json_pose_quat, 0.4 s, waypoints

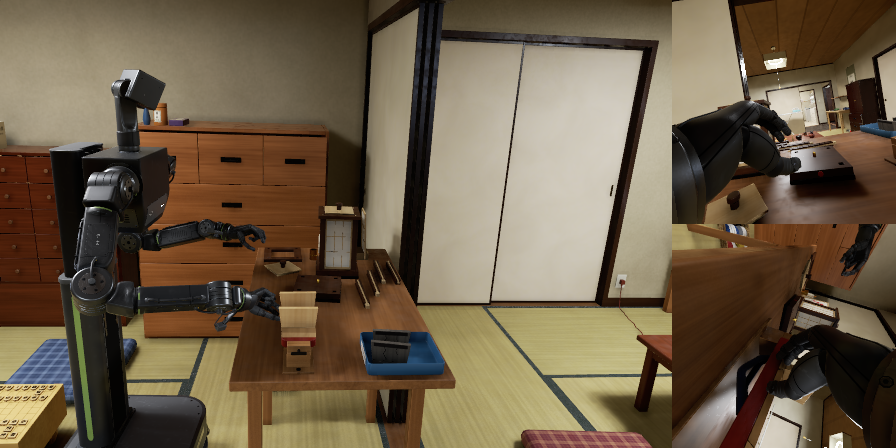R 524 -267 856, 87 5 -50, -6 100 0, 31, tips 13 17 105, 20 61 106, 5 62 104, -8 34 55, -18 33 50. L 420 139 929, 67 -50 -56, -72 -25 -64, 31, tips 12 -17 105, 20 -61 105, 5 -61 105, -8 -34 55, -18 -33 50. Base. Camera 635 -1566 1492, 4 96 -27, 100 -3 4
{"right": {"position": [0.524, -0.267, 0.856], "rotation": [0.502, -0.024, 0.865, 0.017], "gripper": 0.031, "thumb": [0.013, 0.017, 0.105], "index": [0.020, 0.061, 0.106], "middle": [0.005, 0.062, 0.104], "ring": [-0.008, 0.034, 0.055], "little": [-0.018, 0.033, 0.050]}, "left": {"position": [0.420, 0.139, 0.929], "rotation": [0.058, -0.637, 0.610, -0.468], "gripper": 0.031, "thumb": [0.012, -0.017, 0.105], "index": [0.020, -0.061, 0.105], "middle": [0.005, -0.061, 0.105], "ring": [-0.008, -0.034, 0.055], "little": [-0.018, -0.033, 0.050]}, "base": [0.000, 0.000, 0.000]}

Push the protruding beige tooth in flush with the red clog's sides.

{"right": {"position": [0.522, -0.269, 0.853], "rotation": [0.500, -0.017, 0.866, 0.011], "gripper": 0.037, "thumb": [0.013, 0.018, 0.105], "middle": [0.002, 0.074, 0.109]}, "left": {"position": [0.422, 0.139, 0.928], "rotation": [0.057, -0.638, 0.610, -0.467], "index": [0.020, -0.062, 0.105], "little": [-0.017, -0.033, 0.050]}, "base": [0.000, 0.000, 0.001]}
